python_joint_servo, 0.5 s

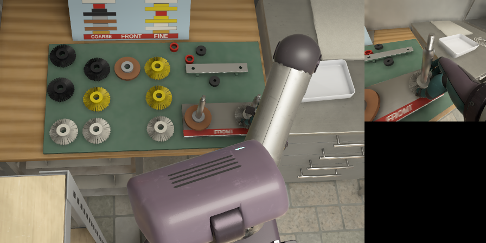R joints 28 59 -12 129 -26 -57 51, 414 -168 67, 36 34 -87, 68 -73 0, 33, tips 16 14 125, 15 79 125, 7 43 67, -10 42 58, -22 40 54. Torso joints 846. Base. Camera -134 249 1411, 37 -13 -92, -15 -99 8
arm.servo_j([0.488, 1.033, -0.205, 2.256, -0.453, -1.000, 0.898])
arm.gripper.move(0.033)
arm.move_thumb(0.016, 0.014, 0.125)
arm.move_index(0.015, 0.079, 0.125)
arm.move_middle(0.007, 0.043, 0.067)
arm.move_ring(-0.010, 0.042, 0.058)
arm.move_little(-0.022, 0.040, 0.054)
torso.move(0.846)
base.move(0.000, 0.000, 0.000)

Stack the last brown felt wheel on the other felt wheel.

arm.servo_j([0.489, 0.934, -0.214, 2.299, -0.489, -0.949, 0.921])
arm.move_thumb(0.015, 0.014, 0.125)
arm.move_index(0.015, 0.080, 0.125)
arm.move_middle(0.006, 0.044, 0.074)
arm.move_ring(-0.010, 0.041, 0.064)
arm.move_little(-0.021, 0.039, 0.059)
